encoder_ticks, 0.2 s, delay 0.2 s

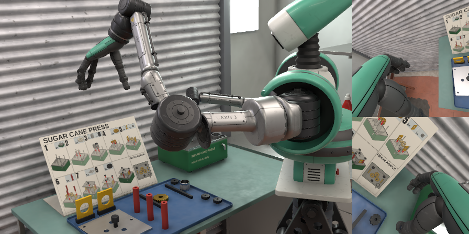R joints 32 54 -32 101 33 -76 53, 534 -348 182, 1 1 -100, 91 -41 1, 66, tips 15 6 124, 24 87 125, 7 87 126, -10 40 66, -22 39 60. L joints 89 41 -44 95 62 -109 38, 504 207 526, 0 0 -100, -100 0 0, 96, tips 15 12 123, 21 -106 124, 4 -106 125, -13 -107 122, -28 -104 102. Torso joints 447. Base. Camera -48 1209 739, 33 -91 -26, -94 -33 -4
2416,2665,1685,3195,2421,1180,2649,66,15,6,124,24,87,125,7,87,126,-10,40,66,-22,39,60,3059,2514,1544,3132,2758,810,2484,96,15,12,123,21,-106,124,4,-106,125,-13,-107,122,-28,-104,102,447,0,0,2048

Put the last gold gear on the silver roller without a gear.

2407,2538,1601,3198,2281,1146,2744,67,15,6,124,24,88,125,7,88,126,-10,40,65,-22,39,59,3059,2514,1544,3132,2758,811,2484,96,15,12,123,21,-106,124,4,-106,125,-13,-107,122,-28,-104,102,447,0,0,2048
